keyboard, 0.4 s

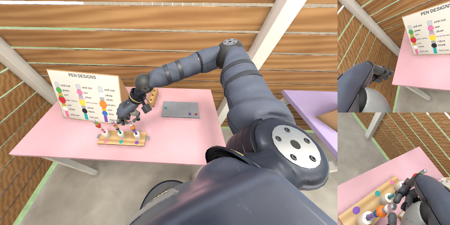R -183 461 299, 0 100 1, -94 1 -33, 8, tips 17 30 106, 18 64 108, 7 44 74, -10 40 66, -22 40 58. L -514 181 53, 0 100 0, 56 0 -83, 96, tips 15 12 123, 21 -106 124, 4 -106 125, -13 -107 122, -28 -104 102. Base. Head -34 52. Camera 622, 0 79 62, 100 0 0

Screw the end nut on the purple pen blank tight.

R> a2 f1 s2 q38 little 0 -1 2
